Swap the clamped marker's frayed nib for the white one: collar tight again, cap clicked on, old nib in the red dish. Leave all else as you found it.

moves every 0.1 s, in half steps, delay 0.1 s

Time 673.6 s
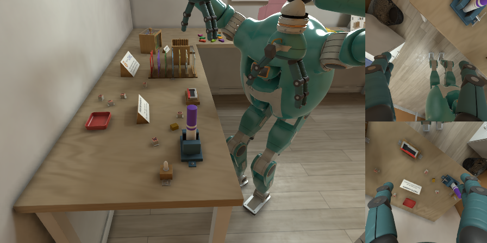C536 R510540448500600500562500421126t500425646i512574647m488574647e494503518 L556563379500600500438500578126t500575645i512426647m488426647e628517359

hold
B504503502
B513509506
B525517512
B536525517
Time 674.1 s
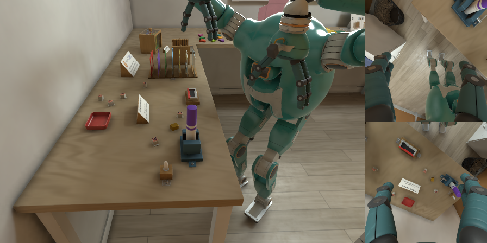C536 R509540441500600499563500422126t500425646i512574647m488574647e492503510 L556562373500600500436500577126t500575645i512426647m488426647e628517353

B543529520
B544530521
B541528519
B533523516
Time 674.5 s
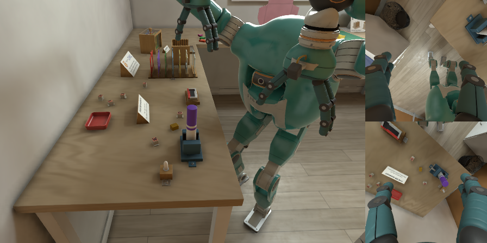C536 R505540412500600500568500426126t500425646i512574647m488574647e484503480 L557563347500600501432500573126t500575645i512426647m488426647e630517333

B522515511
B509507505
hold
hold
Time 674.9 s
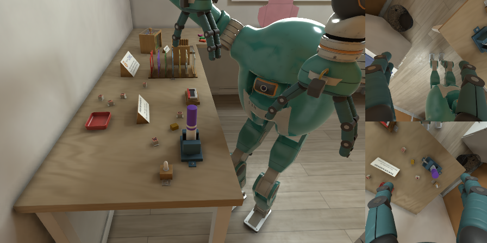C536 R505540403500600500569500428126t500425646i512574647m488574647e482503471 L558563338500600501430500571126t500575645i512426647m488426647e631517326

hold
hold
hold
hold
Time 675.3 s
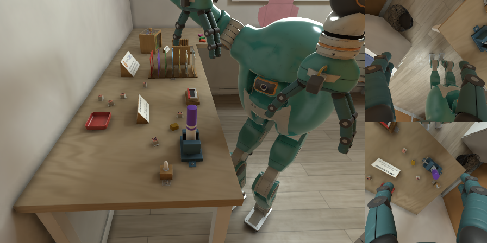C536 R505540403500600500569500428126t500425646i512574647m488574647e483503471 L558563339500600500430500572126t500575645i512426647m488426647e631517326

hold
R500518489500504500500t500507500i500493500m500493500 Lt500492500i500508500m500508500
R503540475500510500500t500512500i500488500m500488500 Lt500488500i500512500m500512500
R504564462500518500500t500511500i500489500m500489500 Lt500489500i500511500m500511500
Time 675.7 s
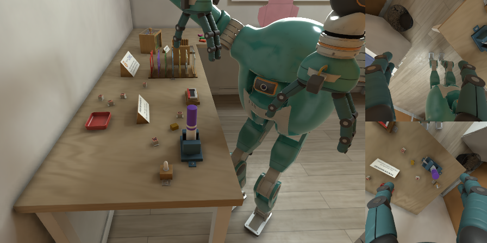C536 R505544401500600500567500425119t500431646i512567647m488567647e482504469 L558563339500600500430500572118t500568646i512433647m488433647e631517326

R505578455500524500500t500509499i500490499m500490499 Lt500491499i500511499m500511499
R504586453500528500500t500507500i500489500m500489500e497518463 Lt500493500i500511500m500511500
R504582459500526500500t500506500i500489500m500489500e498516467 Lt500494500i500511500m500511500
R504566473499518499500t500506500i500488500m500488500e496518476 Lt500494500i500512500m500512500
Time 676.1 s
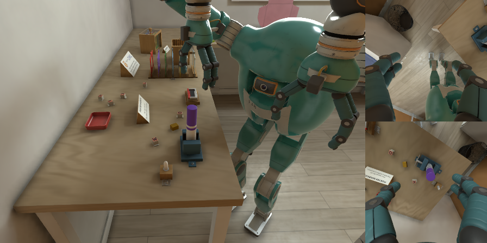C536 R506562391500600501551501414096t500442646i512554647m488554647e481509461 L558563339500600500430500572095t500558646i512446647m488446647e631517326

R503546486499510499500t500506500i500489500m500489500e496514487 Lt500493500i500512500m500512500
R500524494500506500500t500507500i500489500m500489500e497508494 Lt500493500i500512500m500512500
Rt500508500i500488500m500488500 Lt500492500i500512500m500512500
Rt500509500i500488500m500488500 Lt500491500i500512500m500512500
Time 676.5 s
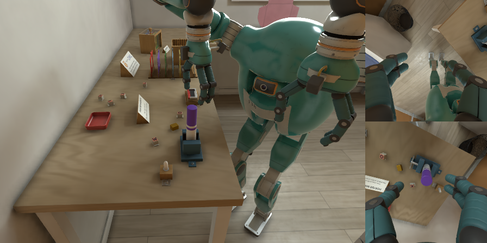C536 R506568389500600500546500411075t500449646i512541647m488541647e481511459 L558563339500600500430500572074t500550646i512460647m488460647e631517326

Rt500509500i500495500m500495500 Lt500491500i500510500m500510500
Rt500509500i500495500m500495500 Lt500491500i500505500m500505500
Rt500509500 Lt500491500i500504500m500504500
Rt500500499i500499500m500499500 Lt500489500i500502500m500502500
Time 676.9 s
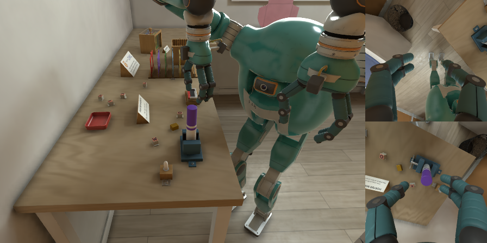C536 R506568389500600500546500411057t500460646i512534647m488534647e481511459 L558563339500600500430500572054t500540646i512468647m488468647e631517326

R500502500t500512498i500488498m500488498 Lt500494499i500507499m500507499
R494516497t500505500i500499500m500499500 Lt500498500i500501500m500501500
R487532493 Lt500494499i500504499m500504499
R489548492t500500501 Lt500497500i500498500m500498500
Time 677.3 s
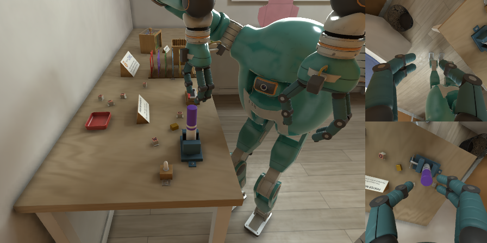C536 R505571388500600500546500411046t500467645i512530647m488530647e480512458 L558563339500600500430500572044t500533645i512472646m488472646e631517326

R490558493i500502500m500502500 Li500498500m500498500
R494558497e490520496
R497550500e494512497
R501540501
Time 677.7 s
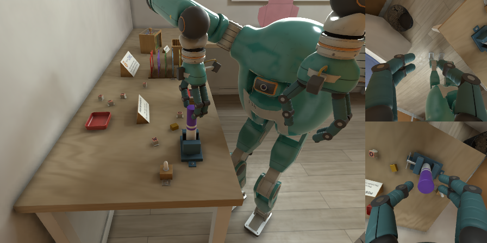C536 R504583387500600500546500411048t500466646i512532647m488532647e478517457 L558563339500600500430500572043t500531645i512471646m488471646e631517326

R500530500
R500518500
hold
hold
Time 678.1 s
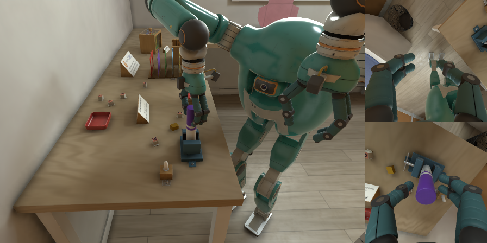C536 R504588388500600500546500411048t500466646i512532647m488532647e477519456 L558563339500600500430500572043t500531645i512471646m488471646e631517326

hold
Rt500505500i500495500m500495500
hold
Rt500506500i500495500m500495500
Rt500506500i500495500m500495500
Rt500506500i500495500m500495500
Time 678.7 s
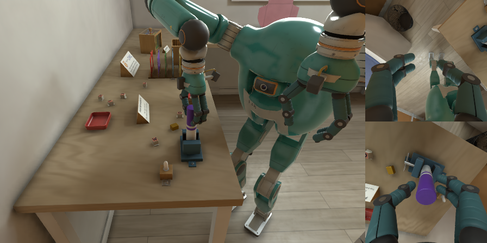C536 R504588388500600500546500411037t500472646i512526647m488526647e477518456 L558563339500600500430500572043t500531645i512471646m488471646e631517326

Rt500506500i500495500m500495500
Rt500506500i500495500m500495500
Rt500506500i500495500m500495500
Rt500500499i500495500m500495500
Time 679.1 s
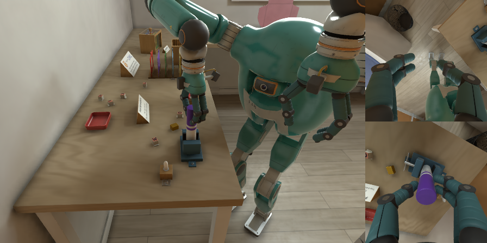C536 R504588388500600500546500411026t500478646i512521647m488521647e477518456 L558563339500600500430500572043t500531645i512471646m488471646e631517326

Ri500495500m500495500
Rt500508498i500496499m500496499
Rt500526490i500485494m500485494
Rt500539479i500475488m500474488
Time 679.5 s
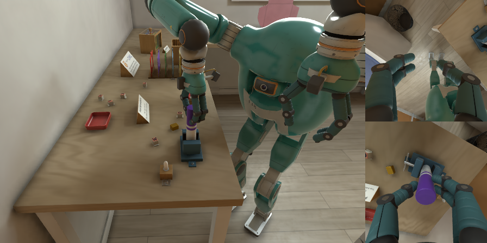C536 R504588388500600500546500411022t500479646i512518647m488519647e477518456 L558563339500600500430500572043t500531645i512471646m488471646e631517326

Rt500542473i500470484m500469484
Rt500541474i500470484
Rt500540475i500470485m500468484
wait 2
R500492497 L500500500500540500500
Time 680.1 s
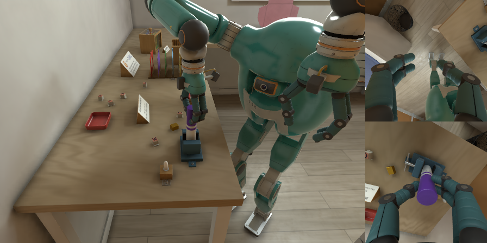C536 R504588388500600500546500411020t500481645i512517646m488518646e477519456 L558563339500600500430500572043t500531645i512471646m488471646e631517326

R500484497 L500500500500582500500
R500478497 L501502499500596500500
R501476499 L501500499500596500500e500506497
R501478499 L500500500500596500500
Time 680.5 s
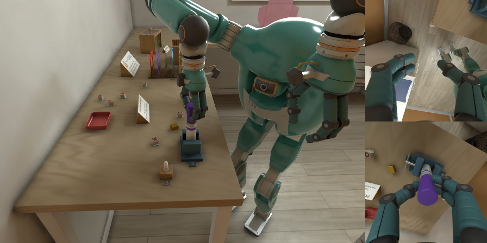C536 R504584388500600500546500411020t500481645i512517646m488519646e477517457 L558563339500600500489500599043t500531645i512471646m488471646e631519325

R499472499 L500500500500596500500
R499458499 L500500500500598500500
R500448500 L500500500500598500500e497506497
R500452500 L500500500500596500500
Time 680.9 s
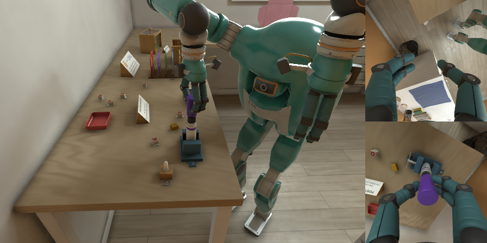C536 R504576387500600500546500411020t500481645i512517646m488519646e479515458 L558563339500600501558500581043t500531645i512471646m488471646e630521324

R500462500 L500500500500588500500
R500480500 L500500500500556500500
L500500500
hold
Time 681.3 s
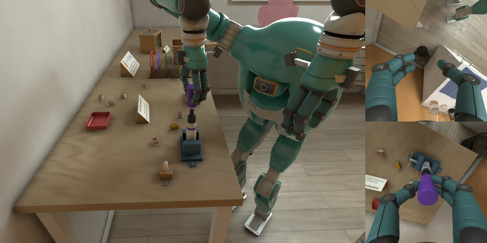C536 R504571387500600500546500411020t500481645i512517646m488519646e480513458 L558563339500600501587500550043t500531645i512471646m488471646e630523324

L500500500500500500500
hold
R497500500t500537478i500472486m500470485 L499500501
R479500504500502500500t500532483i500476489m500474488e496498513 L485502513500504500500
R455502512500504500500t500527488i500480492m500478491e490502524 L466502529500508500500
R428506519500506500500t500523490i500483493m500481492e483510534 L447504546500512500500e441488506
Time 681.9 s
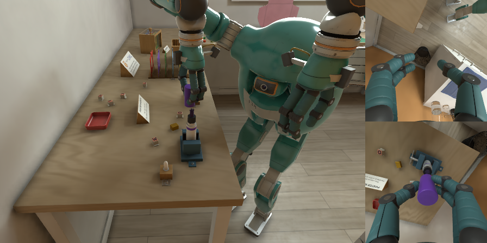C536 R499571389500600500545500411020t500481645i512517646m488519646e479513460 L554563342500600501588500547043t500531645i512471646m488471646e626522324

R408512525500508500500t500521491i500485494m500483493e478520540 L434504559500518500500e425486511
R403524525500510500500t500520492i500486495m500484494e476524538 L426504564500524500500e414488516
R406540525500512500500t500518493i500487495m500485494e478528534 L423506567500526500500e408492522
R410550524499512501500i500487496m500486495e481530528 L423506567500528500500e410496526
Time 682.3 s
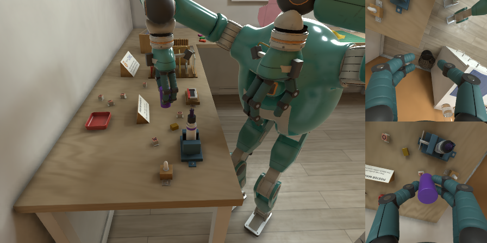C536 R479576394501600500538500408021t500481645i512518646m488519646e474518468 L539564356500600500595499532043t500531645i512471646m488471646e607520327

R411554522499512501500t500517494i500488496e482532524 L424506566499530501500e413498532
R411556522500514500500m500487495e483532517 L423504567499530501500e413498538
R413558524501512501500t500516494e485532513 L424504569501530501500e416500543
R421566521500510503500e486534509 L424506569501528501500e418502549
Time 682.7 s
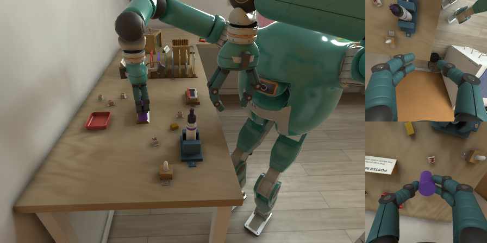C536 R459588399501600500529500404021t500480646i512518647m488518646e470525472 L522565371500600500600500509043t500531645i512471646m488471646e588519336

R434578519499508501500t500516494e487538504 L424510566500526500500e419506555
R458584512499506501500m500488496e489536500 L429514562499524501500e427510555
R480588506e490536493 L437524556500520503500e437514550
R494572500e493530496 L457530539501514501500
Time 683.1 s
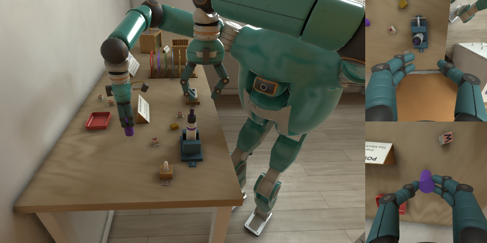C536 R449606402500600500525500403021t500480646i512518647m488518646e467533472 L507569385500600500600500491043t500531645i512471646m488471646e572521348

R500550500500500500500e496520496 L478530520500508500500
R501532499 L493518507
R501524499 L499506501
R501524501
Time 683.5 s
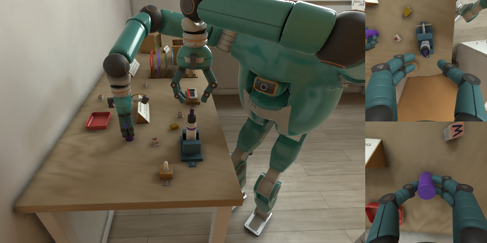C536 R449612401499600499525500403021t500480646i512517646m488517645e467536472 L504573388500600500599500488043t500531645i512471646m488471646e568523350

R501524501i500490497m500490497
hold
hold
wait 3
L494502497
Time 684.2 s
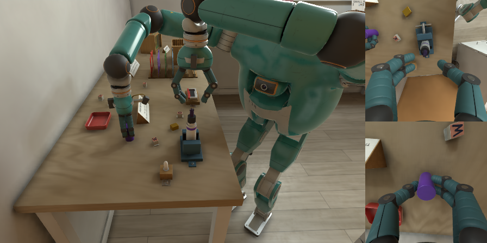C536 R449613401499600499525499403021t500479646i512517645m488517645e467536472 L504573388500600500599500488043t500531645i512471646m488471646e568523350

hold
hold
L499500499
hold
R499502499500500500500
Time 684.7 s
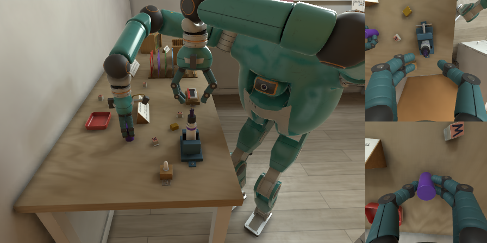C536 R449613401499600499525499403021t500479646i512517645m488517645e467536472 L504573388500600500599500488043t500531645i512471646m488471646e568524350

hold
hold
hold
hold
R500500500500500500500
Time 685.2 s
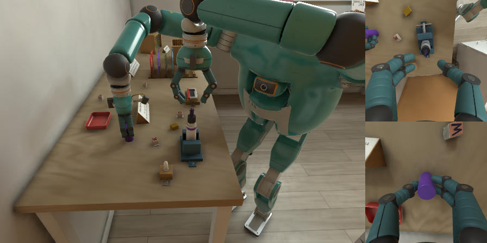C536 R449612401499600499525499403021t500480646i512518646m488518646e467536472 L504573387500600500599500488043t500531645i512471646m488471646e568523350

hold
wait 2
R501514501501500499500t500513495i500491497m500491497 L499516504t500497500i500503500m500503500
R504524504503498497500t500505499i500496499m500496499 L496532507i500502500m500502500
R503524506t500499500i500501500m500501500 L496544507t500493498i500505499m500505499
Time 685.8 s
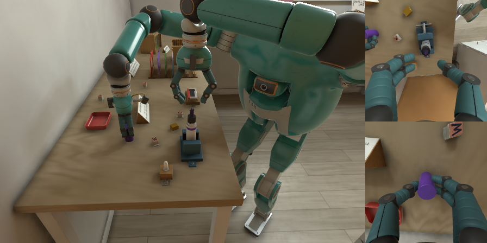C536 R449613401499600498525499403021t500480645i512518646m488518646e467537472 L504575388500600500599500488041t500530645i512471646m488471646e568525350

Rt500498500i500502500m500502500 L496546504t500498500i500501500m500501500
R500510500t500497500i500504500m500503500 L497542503t500493498i500506499m500506499
R500500500t500496500i500504500m500504500 L499538501t500500501i500501500m500501500
R500480500t500489500i500512501m500512501 L500530500t500494499i500505499m500505499
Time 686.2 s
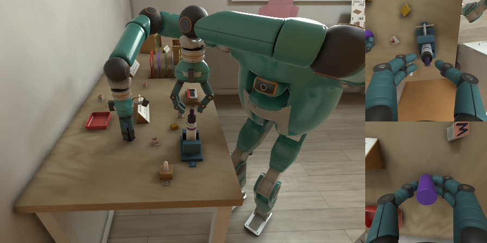C536 R449615402500600500526500403027t500477646i512521646m488521646e466538472 L503584389500600500599500488032t500524644i512475646m488475646e567530349

R499458499 L500524500t500504501i500498501m500498501
R500442497
R499434496t500498500 Lt500505501
R499442499e507474501 L500500500t500502501
